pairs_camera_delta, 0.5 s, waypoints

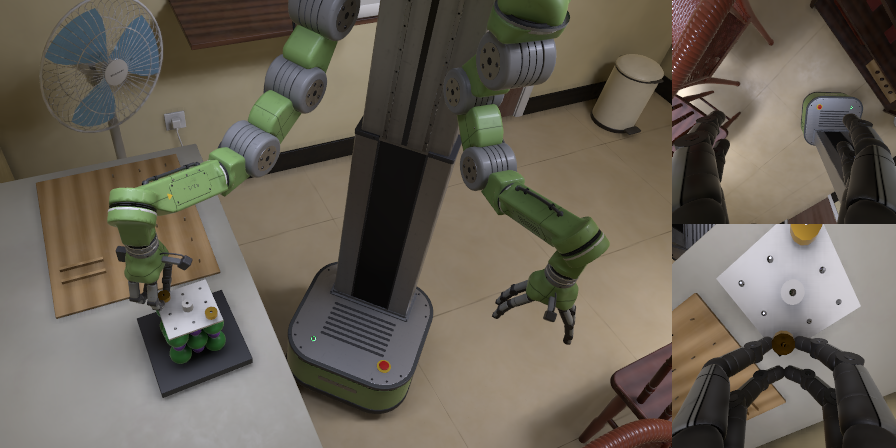R -372 143 1200, -8 67 74, -12 73 -68, 20, tips 18 -18 147, 18 18 146, -18 7 142, -18 -7 143. L 414 200 1226, -8 67 74, -93 -32 19, 126, tips 18 74 147, 18 -74 147, -18 -74 147, -18 74 147. Base. Camera 1993, 8 -67 -74

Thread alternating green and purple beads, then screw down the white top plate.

R: position x=+9 y=-9 z=+12 rotation rx=-4.3 ry=+36.3 rz=+39.7 grip=-15 thumb thumb_x=+0 thumb_y=+9 thumb_z=-3 index index_x=+0 index_y=-12 index_z=-4 middle middle_x=+0 middle_y=-1 middle_z=-1 ring ring_x=+0 ring_y=+1 ring_z=+0 | L: position x=-1 y=+0 z=+0 | base forward=+0 left=+0 turn_left=+0.0
